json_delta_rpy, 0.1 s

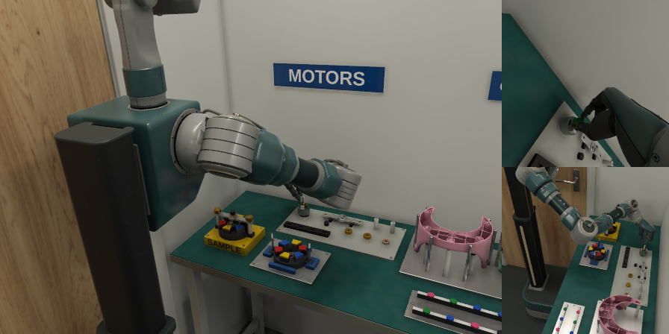R 615 -80 75, 6 -37 -93, 100 4 5, 0, tips 15 37 124, 16 59 126, 7 45 63, -10 43 56, -22 42 51. Base. Camera -541 -541 737, 80 44 -41, 46 -89 -7

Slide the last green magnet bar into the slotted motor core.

{"arm": {"position": {"x": 0.1, "y": -0.2, "z": -0.6}, "rotation": {"roll": 0.2, "pitch": -0.4, "yaw": -0.2}}}
